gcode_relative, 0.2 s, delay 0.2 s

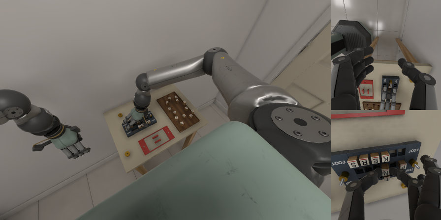R 507 -82 851, 15 22 -96, -2 98 22, 10, tips 0 -15 144, 23 78 145, 0 13 146, -23 79 145. L 471 200 948, 0 0 -100, 100 0 0, 52, tips 0 35 145, 23 -34 147, 0 -34 147, -23 -34 147. Base. Head -31 56. Camera 117 -37 1501, 48 -29 -83, -52 -85 0

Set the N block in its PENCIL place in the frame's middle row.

T1 G91 G1 X2.7 Y3.2 Z-0.9 A-4.6 B4.4 C-0.2 S0.0
T2 G91 G1 X0.0 Y0.0 Z0.0 A0.0 B0.0 C0.0 S51.5
